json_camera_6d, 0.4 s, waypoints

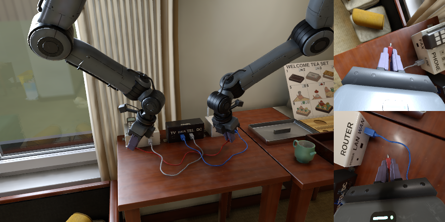R 266 112 993, 36 69 63, 67 28 -69, 12. L -129 129 897, -41 76 50, 34 -39 86, 12. Base. Camera 545, -4 -92 -39
{"right": {"position": [0.266, 0.112, 0.993], "rotation": [0.647, -0.669, 0.367, 0.674, 0.276, -0.685], "gripper": 0.012}, "left": {"position": [-0.129, 0.129, 0.897], "rotation": [-0.848, -0.520, 0.104, 0.341, -0.386, 0.857], "gripper": 0.012}, "base": [0.000, 0.000, 0.000]}

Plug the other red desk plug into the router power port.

{"right": {"position": [0.257, 0.107, 1.001], "rotation": [0.432, -0.741, 0.514, 0.864, 0.178, -0.470], "gripper": 0.000}, "left": {"position": [-0.058, 0.118, 0.902], "rotation": [-0.717, -0.624, 0.311, 0.607, -0.341, 0.718], "gripper": 0.000}, "base": [0.000, 0.000, 0.000]}
